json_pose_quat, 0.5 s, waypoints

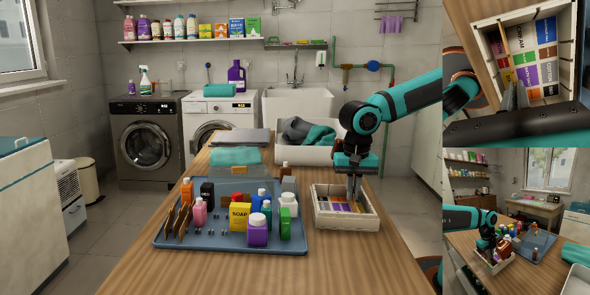R 456 181 866, 0 0 -100, 99 12 0, 6. Base. Camera 541 1150 1293, 28 -91 -29, -96 -29 -3
{"arm": {"position": [0.456, 0.181, 0.866], "rotation": [0.001, 0.661, 0.750, 0.000], "gripper": 0.006}, "base": [0.000, 0.000, 0.000]}

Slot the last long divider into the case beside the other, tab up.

{"arm": {"position": [0.456, 0.180, 0.883], "gripper": 0.012}}
